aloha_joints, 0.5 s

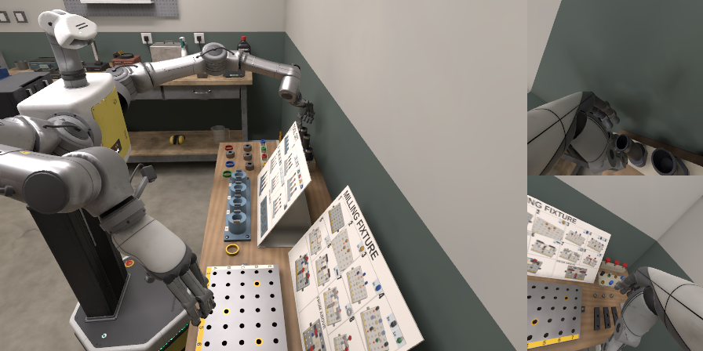R joints 46 133 -61 108 -82 43 -141, 413 -619 293, 0 0 -100, 81 -59 0, 104, tips 9 -10 133, 25 112 135, 7 113 135, -11 113 131. L joints 93 45 -104 47 -105 61 -104, 851 353 161, 7 7 -100, -70 -71 -10, 51, tips 13 -17 134, 25 -85 135, 6 -85 135, -11 -85 132. Torso joints 688. Base. Camera 524 -953 735, 8 83 -55, 100 -10 0
[1.624, 0.790, -1.814, 0.816, -1.833, 1.065, -1.811, 0.50, 0.013, -0.017, 0.134, 0.025, -0.085, 0.135, 0.006, -0.085, 0.135, -0.011, -0.085, 0.132, 0.795, 2.324, -1.071, 1.892, -1.424, 0.753, -2.466, 1.00, 0.009, -0.010, 0.133, 0.025, 0.112, 0.135, 0.007, 0.113, 0.135, -0.011, 0.113, 0.131, 0.688, 0.000, 0.000, 0.000]

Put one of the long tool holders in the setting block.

[1.608, 0.786, -1.818, 0.818, -1.842, 1.050, -1.796, 0.41, 0.014, -0.022, 0.135, 0.025, -0.079, 0.135, 0.006, -0.079, 0.135, -0.011, -0.078, 0.132, 0.795, 2.325, -1.068, 1.893, -1.423, 0.756, -2.465, 1.00, 0.009, -0.010, 0.133, 0.025, 0.112, 0.135, 0.007, 0.113, 0.135, -0.011, 0.113, 0.131, 0.688, 0.000, 0.000, 0.000]
